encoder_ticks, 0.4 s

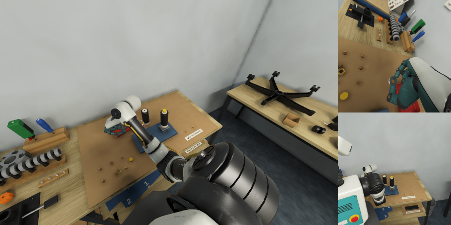R joints 25 10 109 35 -98 -29, 511 -206 156, 1 0 -100, 74 68 1, 11, tips 18 29 107, 18 64 108, 7 45 63, -10 43 56, -22 42 51. Torso joints 336. Base. Head -51 42. Camera 65 -68 701, 43 -58 -69, -78 -62 3
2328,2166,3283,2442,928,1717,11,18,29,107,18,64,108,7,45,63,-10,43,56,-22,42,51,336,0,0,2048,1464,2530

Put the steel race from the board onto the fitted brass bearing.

2285,2443,3403,2710,961,1865,0,18,32,104,19,59,106,7,45,63,-10,43,56,-21,42,52,336,0,0,2048,1464,2530
